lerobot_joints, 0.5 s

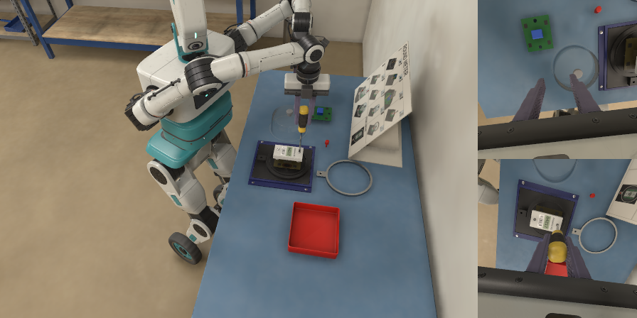R joints 132 -7 -117 59 -39 89 116, 464 58 236, 0 0 -100, 87 50 0, 29. L joints 127 67 -99 126 -63 101 -94, 320 271 178, 0 0 -100, 41 -91 0, 50. Torso joints 323. Base. Camera 852 -764 1057, -42 52 -75, 81 59 -5
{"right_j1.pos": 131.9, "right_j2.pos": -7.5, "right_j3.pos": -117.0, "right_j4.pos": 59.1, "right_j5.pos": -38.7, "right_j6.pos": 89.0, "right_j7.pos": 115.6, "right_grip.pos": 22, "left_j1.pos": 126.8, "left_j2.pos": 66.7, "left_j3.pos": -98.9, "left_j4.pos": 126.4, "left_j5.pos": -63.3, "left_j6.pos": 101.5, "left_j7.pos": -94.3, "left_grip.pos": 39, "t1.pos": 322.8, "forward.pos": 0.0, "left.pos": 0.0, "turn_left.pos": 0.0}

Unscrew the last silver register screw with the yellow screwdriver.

{"right_j1.pos": 126.2, "right_j2.pos": -5.3, "right_j3.pos": -107.6, "right_j4.pos": 59.2, "right_j5.pos": -49.0, "right_j6.pos": 92.6, "right_j7.pos": 64.7, "right_grip.pos": 0, "left_j1.pos": 126.7, "left_j2.pos": 66.6, "left_j3.pos": -98.9, "left_j4.pos": 126.4, "left_j5.pos": -63.4, "left_j6.pos": 101.5, "left_j7.pos": -94.3, "left_grip.pos": 39, "t1.pos": 322.7, "forward.pos": 0.0, "left.pos": 0.0, "turn_left.pos": 0.0}
